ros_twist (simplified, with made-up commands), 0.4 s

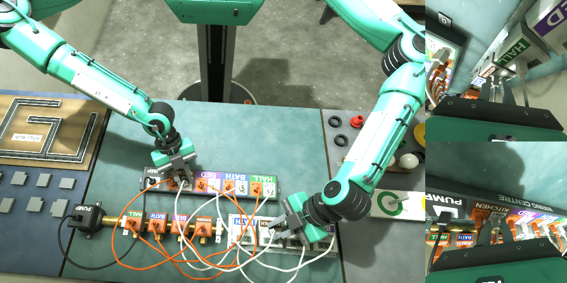R 654 -49 56, 49 28 -82, -50 87 -1, 22. L 774 207 65, 25 -53 -81, 91 42 0, 22. Base. Camera 858 50 747, -44 -3 -90, -7 100 0

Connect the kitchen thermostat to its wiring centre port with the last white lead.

right_twist: {linear: {x: -0.007, y: -0.004, z: 0.010}, angular: {x: 0.00, y: 0.00, z: 0.00}}
right_gripper: {position: 0.022}
left_twist: {linear: {x: -0.004, y: 0.011, z: 0.017}, angular: {x: 0.00, y: 0.00, z: 0.00}}
left_gripper: {position: 0.022}
cmd_vel: {linear: {x: 0.000, y: 0.000}, angular: {z: 0.000}}
